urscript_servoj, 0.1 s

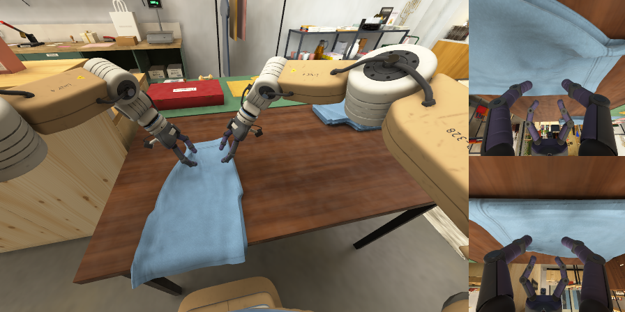R joints 110 7 -120 56 -43 45 -21, 533 -50 866, 0 50 -87, -100 0 0, 49, tips 0 -33 146, 0 32 146. L joints 104 3 -103 42 -66 38 -42, 533 53 866, -1 -50 -87, 100 0 -1, 49, tips 0 33 146, 0 -32 146. Torso joints 376. Base. Camera 118 -15 1248, 71 -13 -69, -18 -98 0
servoj([1.9201, 0.1153, -2.1012, 0.9813, -0.7453, 0.7805, -0.3621]) # right
rq_move(156) # right
set_thumb([0.000, -0.033, 0.146]) # right
set_index([0.000, 0.032, 0.146]) # right
servoj([1.8089, 0.0607, -1.8029, 0.7311, -1.1606, 0.6702, -0.7350]) # left
rq_move(156) # left
set_thumb([0.000, 0.033, 0.146]) # left
set_index([0.000, -0.032, 0.146]) # left
set_torso([0.376])
set_base([0.000, 0.000, 0.0000])

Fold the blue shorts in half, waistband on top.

servoj([1.9190, 0.1131, -2.1029, 0.9772, -0.7447, 0.7835, -0.3628]) # right
rq_move(155) # right
servoj([1.8089, 0.0577, -1.8070, 0.7261, -1.1593, 0.6747, -0.7361]) # left
rq_move(155) # left
set_base([0.002, 0.000, 0.0000])
